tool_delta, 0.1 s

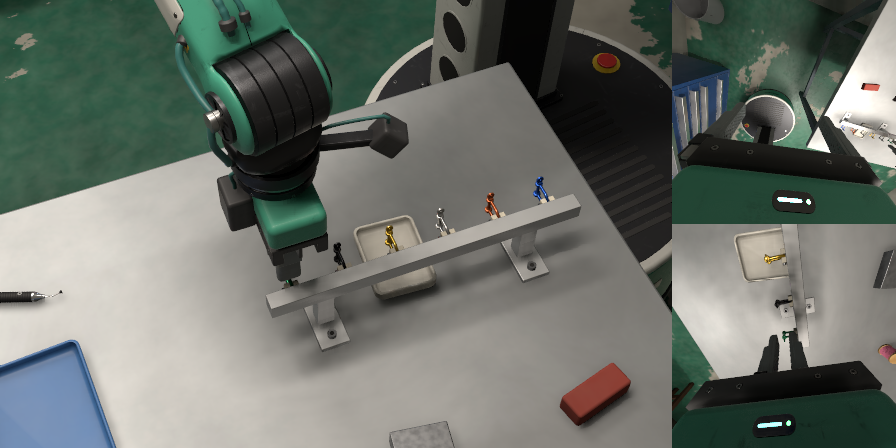R -56 809 540, 0 100 0, 35 0 -94, 16. L 508 566 622, 0 100 0, -88 0 -47, 110. Camera 887, -1 82 58, 100 1 0

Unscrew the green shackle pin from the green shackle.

R500500500500500500484 L500500500500500500500
